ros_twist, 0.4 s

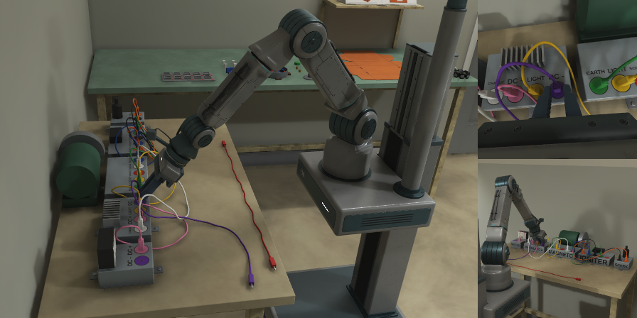R 683 101 879, 63 -2 -78, -5 -100 -2, 19. Base. Camera 715 1209 1580, -22 -85 -48, -97 22 5

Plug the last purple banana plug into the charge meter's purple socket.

twist: {linear: {x: -0.081, y: 0.001, z: 0.120}, angular: {x: 0.41, y: 0.35, z: -0.39}}
gripper: {position: 0.019}
cmd_vel: {linear: {x: 0.000, y: 0.000}, angular: {z: 0.000}}
